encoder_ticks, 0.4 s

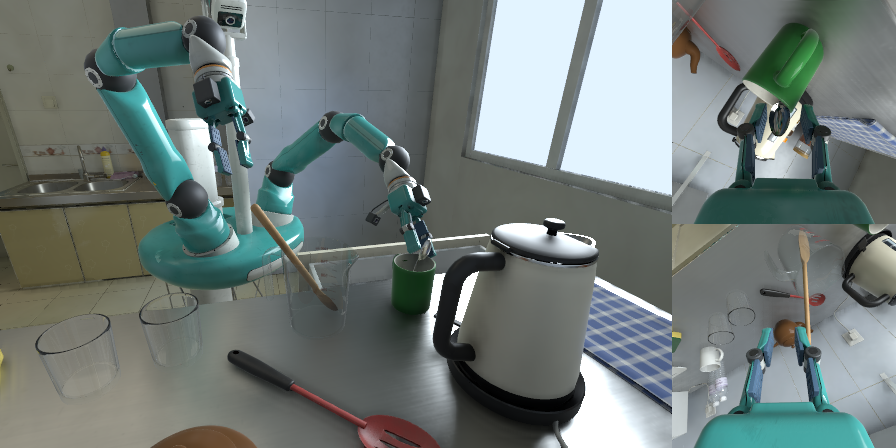R joints -7 -10 100 139 -66 -100, 435 -354 426, 48 -26 -84, 84 41 36, 28. L joints -24 57 60 17 24 -6, 704 -144 251, 52 -61 -60, 35 79 -50, 44. Torso joints 511. Camera 859 -737 525, -48 80 -36, 86 51 1
1964,1937,3185,3635,1301,913,28,1775,2698,2734,2242,2324,1977,44,511

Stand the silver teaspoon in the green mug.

1963,1937,3186,3634,1300,914,28,1775,2686,2749,2243,2321,1977,45,511
